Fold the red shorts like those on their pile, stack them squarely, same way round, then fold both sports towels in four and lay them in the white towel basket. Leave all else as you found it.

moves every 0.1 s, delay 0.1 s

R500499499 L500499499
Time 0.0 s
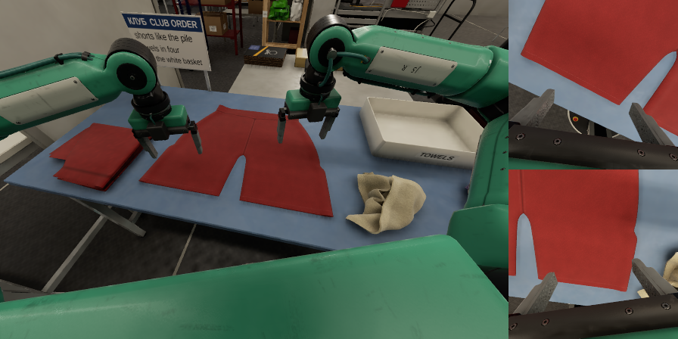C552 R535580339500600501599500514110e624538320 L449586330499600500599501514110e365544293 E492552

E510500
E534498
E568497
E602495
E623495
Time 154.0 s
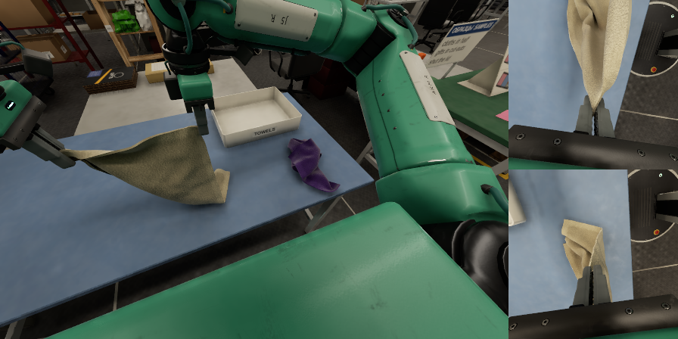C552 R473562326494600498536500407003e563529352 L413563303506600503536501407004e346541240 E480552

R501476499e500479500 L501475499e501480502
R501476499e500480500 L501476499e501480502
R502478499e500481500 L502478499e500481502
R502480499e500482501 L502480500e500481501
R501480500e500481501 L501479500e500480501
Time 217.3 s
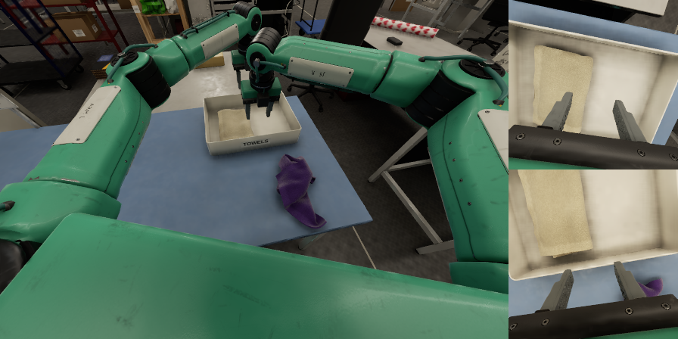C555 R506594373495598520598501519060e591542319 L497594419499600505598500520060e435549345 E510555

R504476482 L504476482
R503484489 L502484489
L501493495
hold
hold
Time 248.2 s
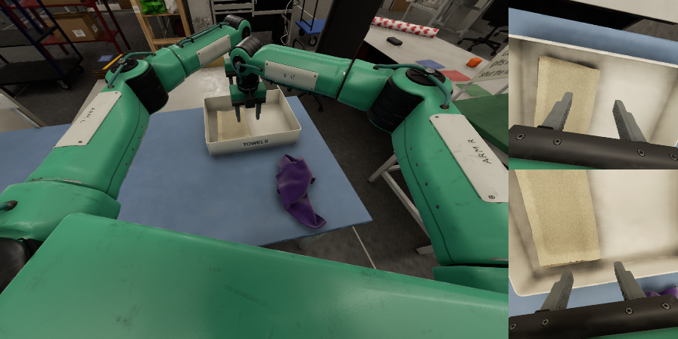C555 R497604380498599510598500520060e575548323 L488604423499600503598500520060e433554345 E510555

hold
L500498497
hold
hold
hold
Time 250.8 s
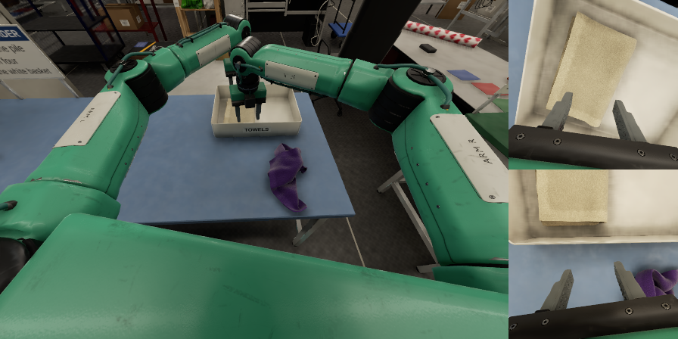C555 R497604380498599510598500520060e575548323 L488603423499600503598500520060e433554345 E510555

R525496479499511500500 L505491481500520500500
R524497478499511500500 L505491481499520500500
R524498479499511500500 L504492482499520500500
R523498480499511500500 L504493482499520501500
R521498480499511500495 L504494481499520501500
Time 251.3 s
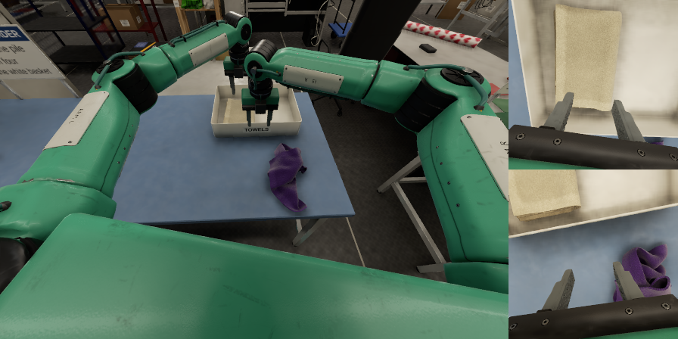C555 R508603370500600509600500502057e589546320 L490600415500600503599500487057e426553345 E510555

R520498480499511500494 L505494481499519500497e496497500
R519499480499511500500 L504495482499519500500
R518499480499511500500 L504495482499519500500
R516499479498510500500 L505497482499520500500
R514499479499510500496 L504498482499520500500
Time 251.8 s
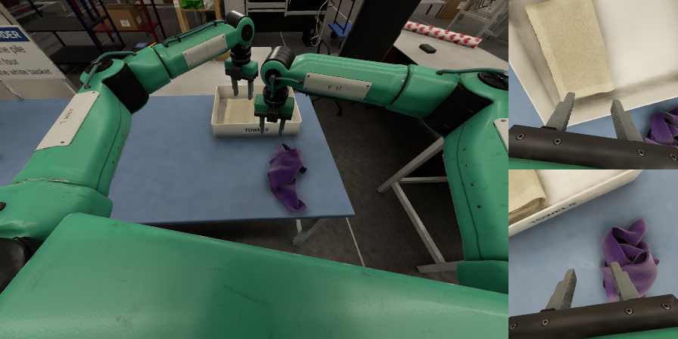C555 R518603360501600508598500481051e601546316 L492598406500600501588501453054e421553344 E510555

R513499480499510500500 L503498482499519500500
R512500480499509500500 L503499482500519500496
R511500480499509500500 L504499482500520500500
R511501480499509500496e506502496 L503499482500520500500e495499499
R511501480499509501500 L503499482500519500500
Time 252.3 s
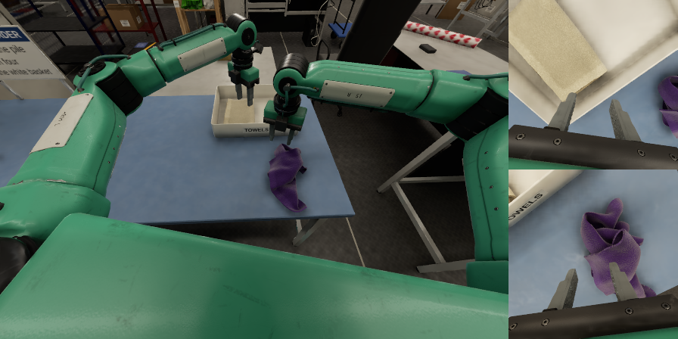C555 R525603350502600506593500464047e609546313 L493598397500600500566500425050e417554343 E510555

R511501480500509501500 L502500482500519500500
R510501480500509500500 L503500482500519500500
R510502481499509500496 L502501482500519500497
R509503481499509500500 L502501482500520500500
R510503481499509500500 L503501482500520500500
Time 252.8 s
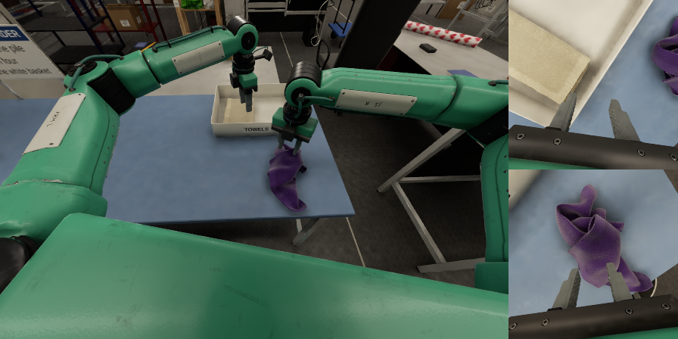C555 R530603340502600505586501450039e616545309 L495597388500600500536500407047e413554342 E510555

R509503481499509500500 L504500482500520500500
R509503482499509500497 L504500483500519500497e499499500
R508503482499509500500 L504501483500519500500e499498500
R508503482500509500500 L504501483500519500500
R507503482500509501500 L504501482500520500500
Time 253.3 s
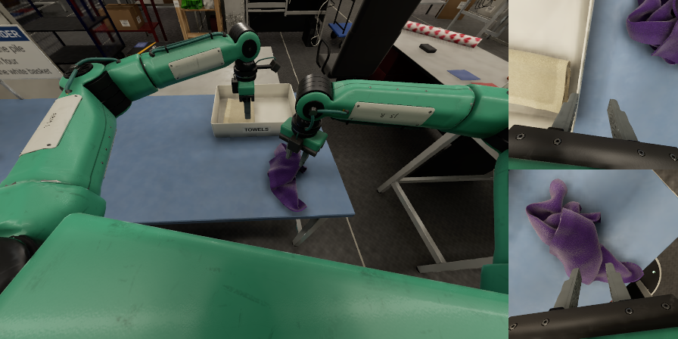C555 R535605331503600503577500436036e622546305 L496599380500600500500500400044e411554342 E510555

R507503484499508501496 L505501483500520500500
R507503484499508500500 L506502483500520500500
R506504484499508500500 L507502483500519500497
R505504484500508500500 L508502483500519500500
R505504485500507501500 L509503483501519500500
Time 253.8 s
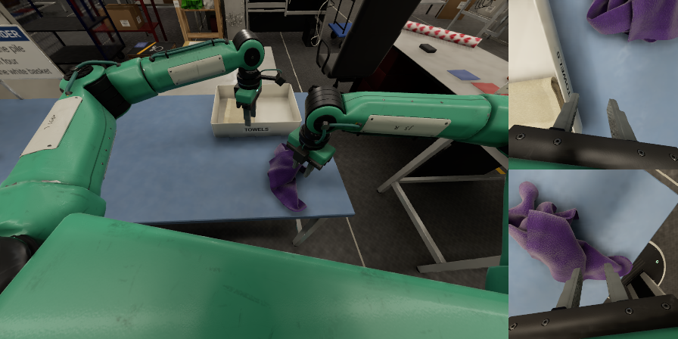C555 R538608323502600502566500425032e627548301 L499600371500600500465500406041e410555341 E510555

R504505485499507501500 L510505483501520500500
R504505485499507500497 L511506484500520500500
R504506485500507500500 L512506484500519500500e511501503
R504506486500507500500 L513507485500519500500
R503506485499507501500 L513507485500520500500
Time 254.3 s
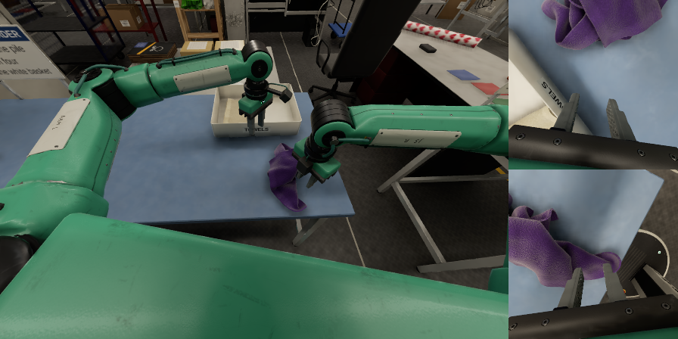C555 R541611315502600502556500417029e630550299 L505603363500600500434500425041e413557342 E510555

R503507486499508501500 L513509484500520500500
R502508487500507501500 L512509485500519500500
R502508487500507500500 L512510485500519500500
R501508487499507500500 L511510485500519500500
R501508488499507500500 L510510485500520500500
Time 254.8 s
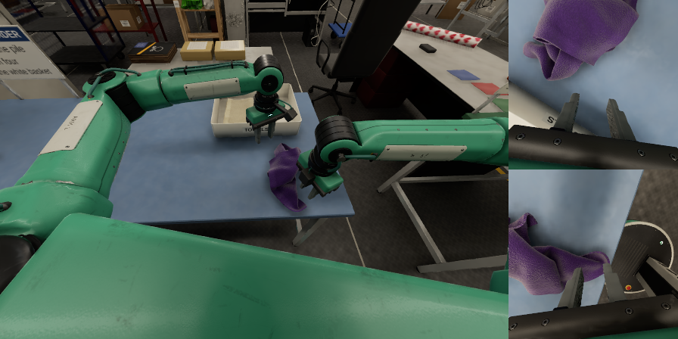C555 R542615309500600501544500410029e633553296 L511608356500600500412500452041e418559344 E510555

R501509488500506500500 L509511486500520500500
R501511488500505500500 L508513486500520500500
R501512489500504500500 L507515486500519500500e507504501
R500511491500504500500e502505498 L506515487501517500500e506504501
R499507494 L503509492501511500500
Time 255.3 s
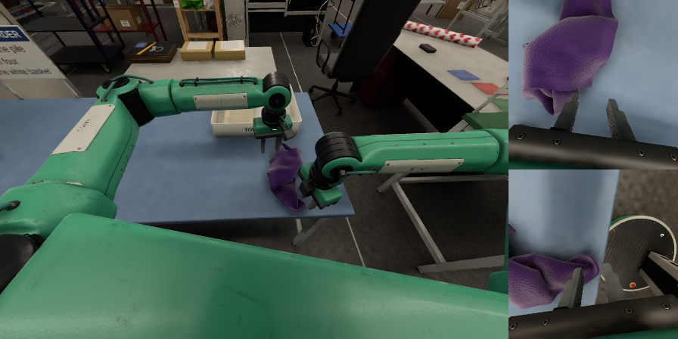C555 R543620303500600500535500406029e634557295 L516614349500600500401500483041e422562344 E510555

hold
hold
hold
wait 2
R499500500 L499499500
L498500501
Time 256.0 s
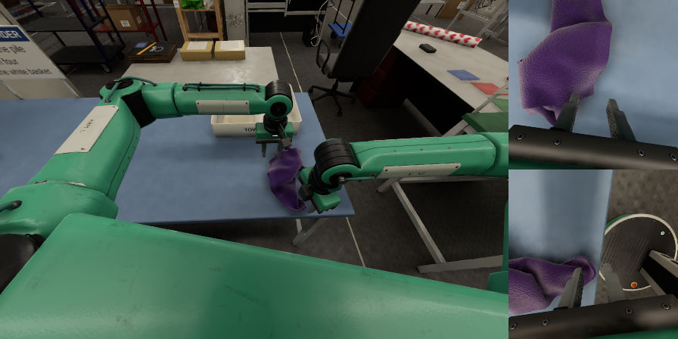C555 R542622301500600500533500405029e634557295 L517617347500600500400500496041e423563344 E510555

hold
R499499499
hold
hold
R499503499 L500504499
R499507500 L501510499
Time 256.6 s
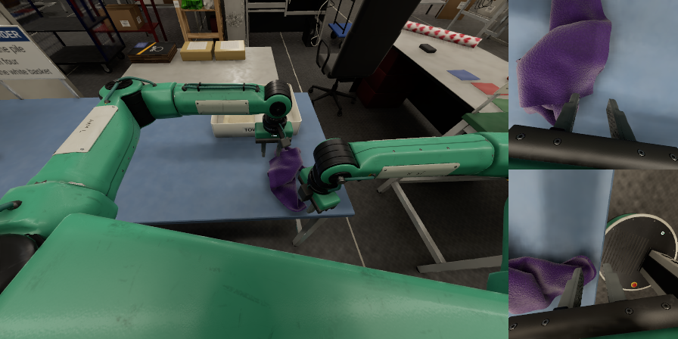C555 R542623302500600500533500405029e633558296 L516618347500600500400500496041e423563344 E510555

R498509500 L501513499
R499508500 L501512499
R499507499 L501511499499500499500
R499507499 L501509499
R499506499 L500508500
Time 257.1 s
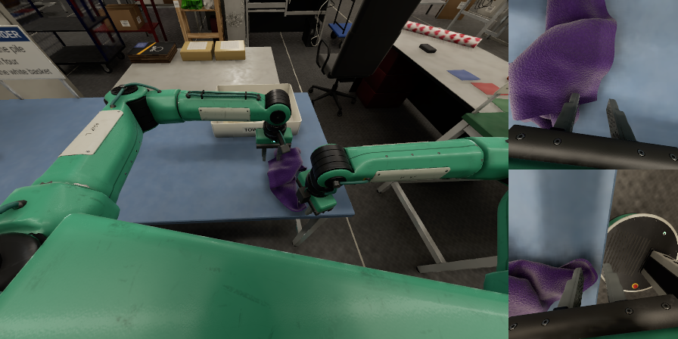C555 R542627302500600500533500405029e633560296 L517624347500600500400500496041e423567344 E510555

R499506499 L500508500
R499506500 L501508499
R499506500 L501507499
R499505499 L500506499
R499504499 L499505499
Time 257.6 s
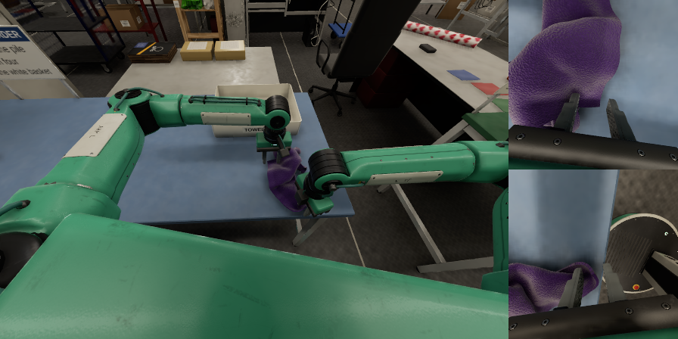C555 R542631302500600500533500405029e632563296 L518628347500600499400500496041e424569344 E510555

R499503499 L499503499
L500502499
hold
hold
R500499500501500500494
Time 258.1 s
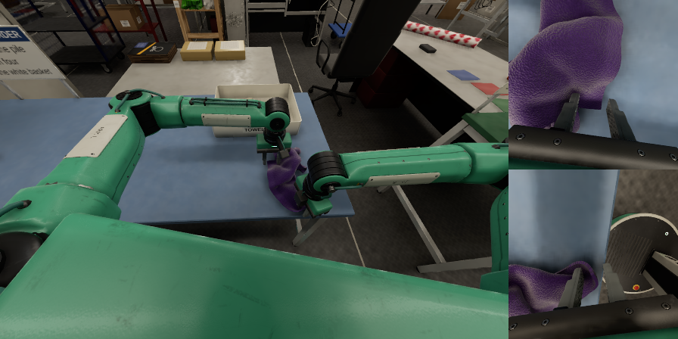C555 R541632302500600500533500405029e632564296 L518629347501600499400501496041e424570344 E510555

hold
R500499499500500500500
hold
hold
R499499499500500500493
hold
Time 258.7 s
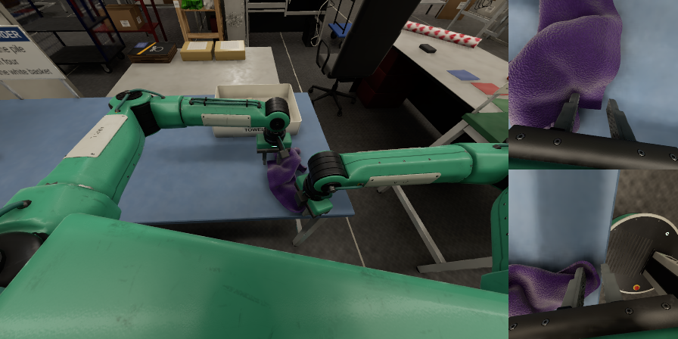C555 R542632302500600500533500405023e632564296 L518629347501600499400501496041e424570344 E510555

R499500499500500500493
hold
hold
hold
R500499499500500500497
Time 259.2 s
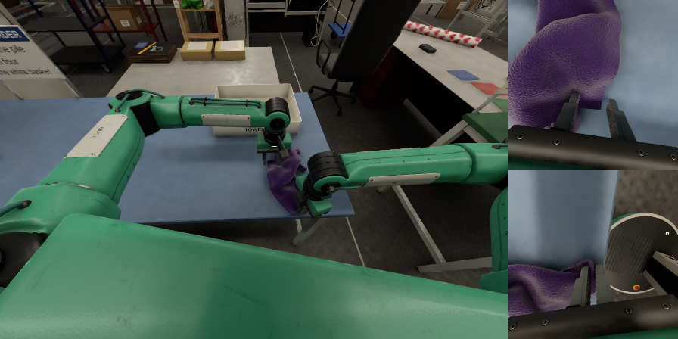C555 R541632302500600500533500405009e632564296 L518629347501600499400501496041e424570344 E510555

hold
hold
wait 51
L498502499501501497500
L497503500501501493500
L497503500500500491500
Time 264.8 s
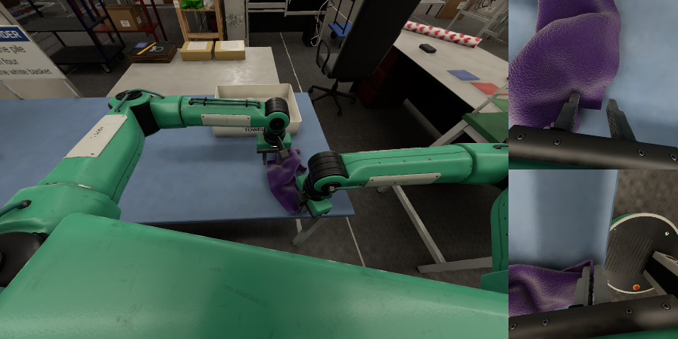C555 R541632302500600500533500405004e632564296 L518630347502600500400502497041e423571343 E510555

L497503500500500491500
L498503500501500492500
L499503500501500492500
L500502499500500491500
L499501500500500491500
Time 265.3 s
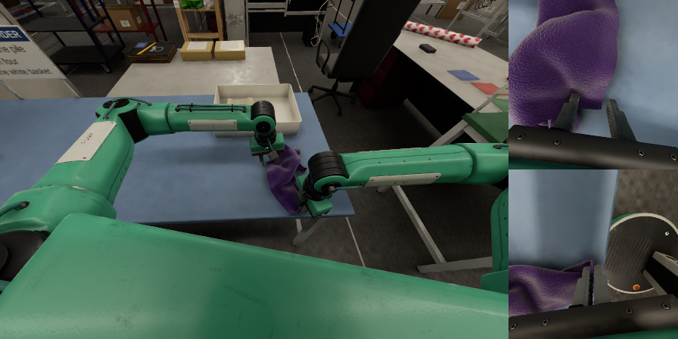C555 R542632302500600500533500405004e633564296 L517631347518598501402518497041e414575340 E510555

L500501500501500491500
L500500500501500492496
L501500499500500494500
L500499499500500497495
L501499499
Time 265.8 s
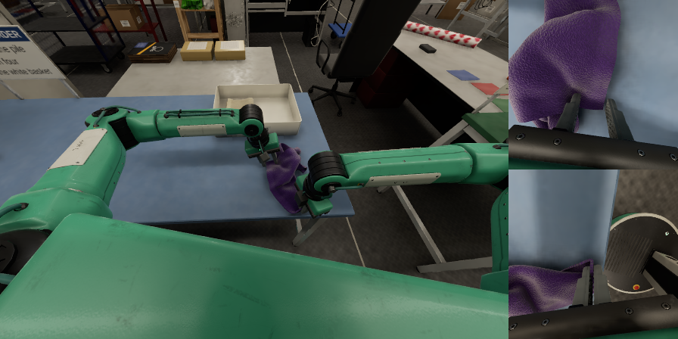C555 R542632302500600500533500405004e633564296 L518631348533595501406533497037e406579337 E510555

L501499499500500500495
L501500499500500500496
L501499499
L501499499500500500494
hold
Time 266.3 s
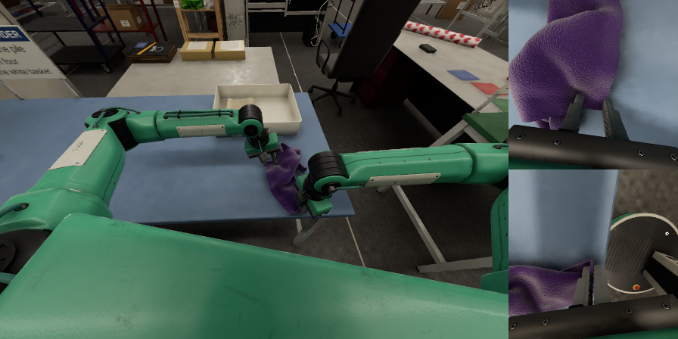C555 R542632302500600500533500405004e633564296 L518631348534594501406534497028e406579337 E510555

hold
hold
L500499499501500500494
hold
L501499499500500500500
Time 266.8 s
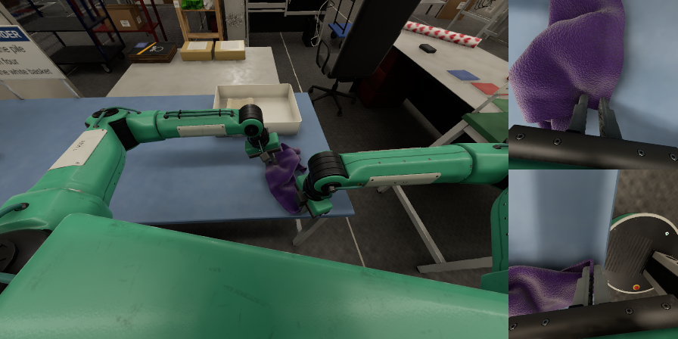C555 R542632302500600500533500405004e633564296 L518631348534594501406534497016e407579337 E510555

hold
L500499500500500500494
hold
L500498499500500500497
L500498499
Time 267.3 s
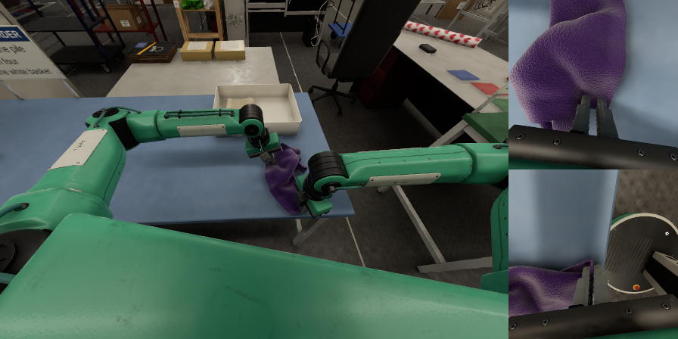C555 R542632302500600500533500405004e633564296 L519631348534594501406534497010e407579337 E510555

L500498499500500500495
L500497499
L500497499
hold
hold
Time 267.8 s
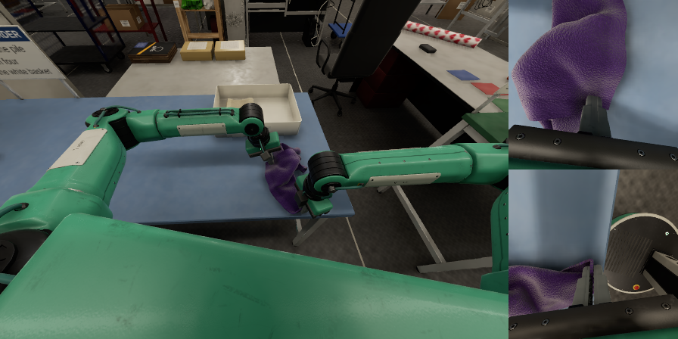C555 R542632302500600500533500405004e633564296 L519630348534594501406534497000e407578337 E510555

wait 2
L498499499500500502510
L496499500500500503517
L495499500500500504500
L495499500500500504509
L496499499500499504500
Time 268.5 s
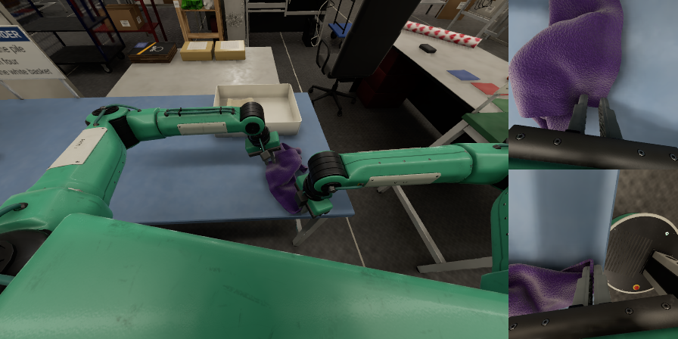C555 R542632302500600500533500405004e633564296 L518630348531595501405531497017e407577338 E510555

L496499500500499504505
L496499500500500504500
L497499500500500504500
L498500499
L499501499
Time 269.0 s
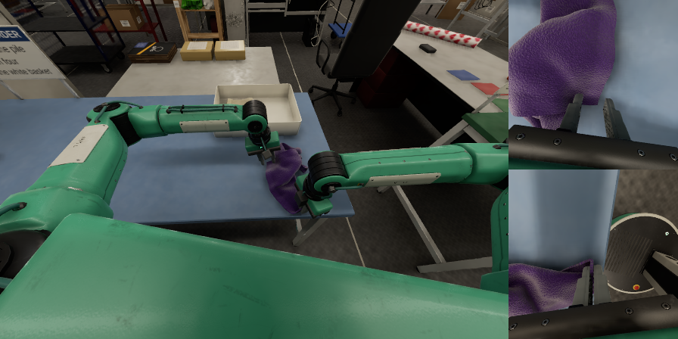C555 R542632302500600500533500405004e633564296 L515630348523597501403523497031e409576339 E510555

L499502499500500501500
L499503499
L499503499
L499504499e501500500
L499504499e503498501
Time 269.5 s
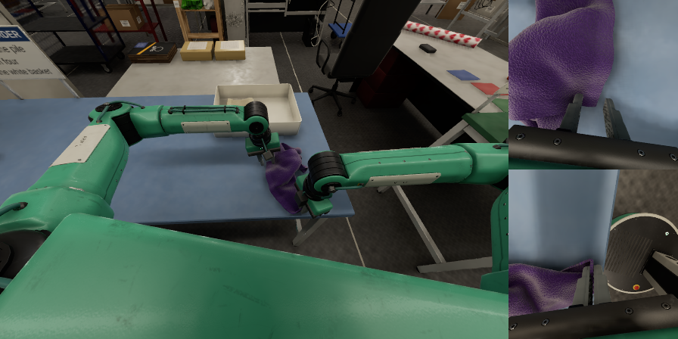C555 R542632302500600500533500405004e633564296 L515631348522598501402522496031e410576339 E510555

L500504499500500501500e502500501
L500503499
hold
hold
hold
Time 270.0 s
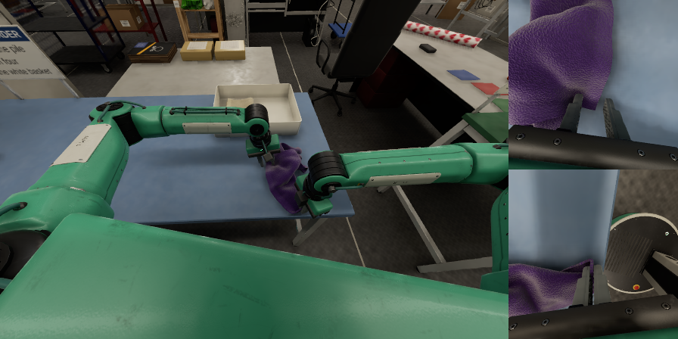C555 R542632302500600500533500405004e633564296 L515633348521598501402521496031e410576339 E510555

hold
L500500499
hold
L500501499
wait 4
L500500499
L500501499
hold
hold
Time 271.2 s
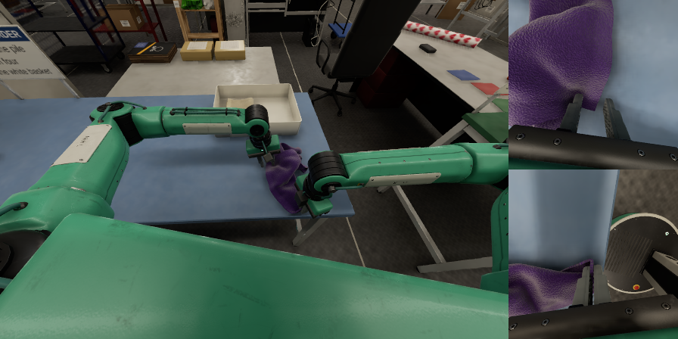C555 R542632302500600500533500405004e633564296 L515634348521598501402521496031e410576339 E510555

hold
L499500499500500500496
hold
L500500499
hold
L500501499500500500495
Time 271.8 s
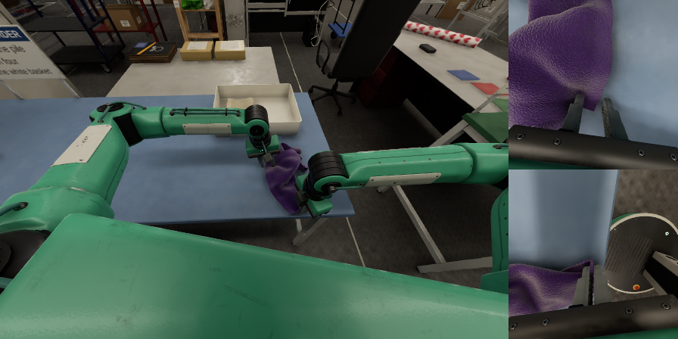C555 R542632302500600500533500405004e633564296 L515634348521598501402521496027e410576339 E510555

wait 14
L500501500
hold
hold
hold
hold
L500500499
hold
hold
hold
hold
L500501500
hold
hold
hold
L500500500
hold
hold
hold
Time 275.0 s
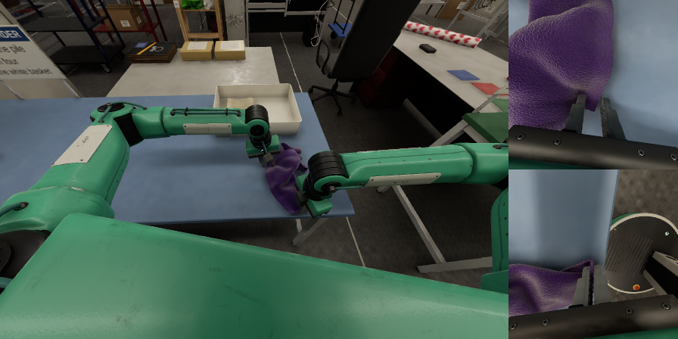C555 R542632302500600500533500405004e633564296 L515634348521598501402521496022e411576339 E510555

L500501499
hold
hold
L500500499
hold
hold
hold
L500501499
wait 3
L500500499
hold
hold
L500501499
hold
hold
L500500499500500500494
hold
hold
L499500499
L499501500501500500496
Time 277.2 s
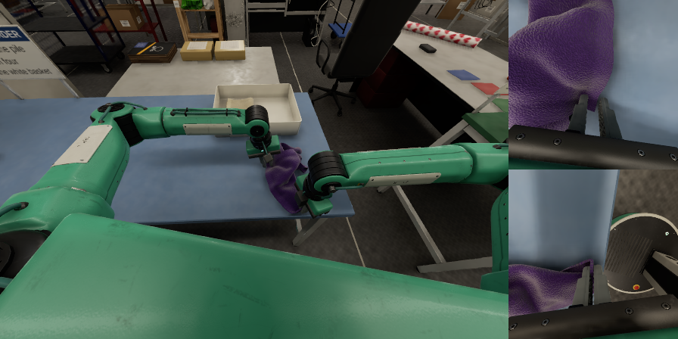C555 R542632302500600500533500405004e633564296 L515634348521598501402521496017e410576339 E510555

hold
L500500499
hold
L500500499500500500496
L500501499
hold
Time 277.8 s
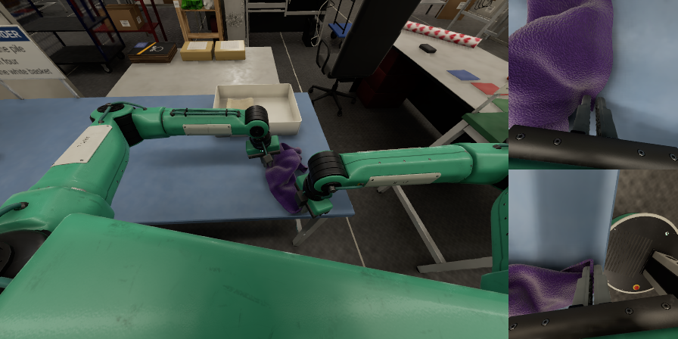C555 R542632302500600500533500405004e633564296 L515634348521598501402521496009e410576339 E510555

L500500499
L500500499500500500497
hold
L500501499
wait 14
L500500499
hold
hold
L500501499
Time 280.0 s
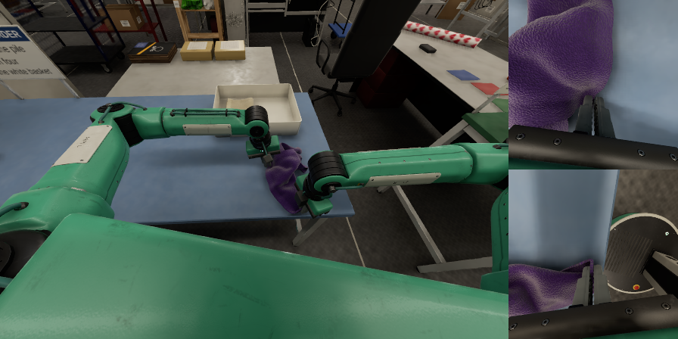C555 R542632302500600500533500405004e633564296 L515634348521598501402521496005e410576339 E510555

hold
hold
hold
hold
L500500499
hold
hold
L500501499
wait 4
L500500499
hold
hold
L500501499
hold
hold
hold
L500500499
hold
hold
L500501499
hold
hold
hold
L500500499
hold
hold
L500501499
hold
hold
L500500499
hold
hold
hold
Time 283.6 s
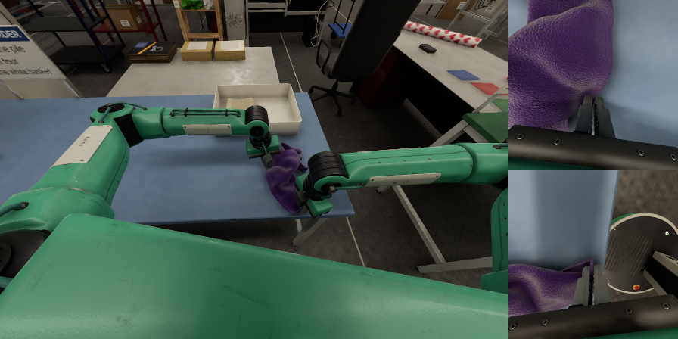C555 R542632302500600500533500405004e633564296 L515634348521598501402521496005e410577339 E510555

hold
L500501499
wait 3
R500497499 L500497499
R500494499 L500493499
R500492499 L500489499
R500490499 L499486498
R500488499 L499484498500500501500
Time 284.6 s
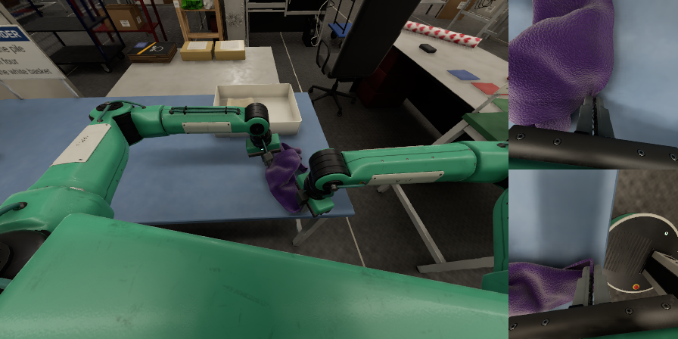C555 R542630302500600500533500405004e633563296 L515632348521598501402521496003e410575339 E510555

R499487500 L498483499
R499486501 L498482499499498501500
R499485501500501500500 L497482498499496502500
R499485502 L496482497500495503500
R499486502500502500500e499490501 L495483496500495502500
